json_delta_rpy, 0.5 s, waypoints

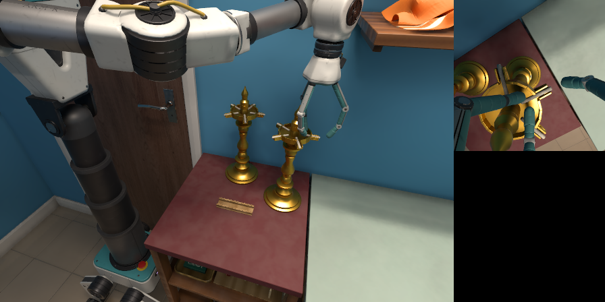R 664 157 288, -1 1 -100, 48 -88 -1, 42, tips 0 -13 200, 48 28 199, -12 7 200. Camera 619 -445 638, -24 76 -60, 95 30 -1

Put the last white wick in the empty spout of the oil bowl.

{"arm": {"position": {"x": 3.7, "y": 0.5, "z": 95.1}, "rotation": {"roll": 0.2, "pitch": 0.0, "yaw": 25.0}, "thumb": {"thumb_x": 0.0, "thumb_y": -0.2, "thumb_z": 0.1}, "index": {"index_x": 0.0, "index_y": -0.1, "index_z": 0.0}, "middle": {"middle_x": -0.6, "middle_y": -0.1, "middle_z": -0.2}}}
